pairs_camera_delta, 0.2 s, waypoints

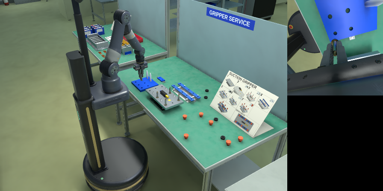R -22 -164 2124, 5 84 54, 88 -29 37, 11. Base. Camera 1140, -5 -84 -54

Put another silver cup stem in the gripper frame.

position x=+24 y=+18 z=-43 rotation rx=-0.4 ry=+0.1 rz=-0.2 grip=-11 | base forward=+0 left=+0 turn_left=+0.0
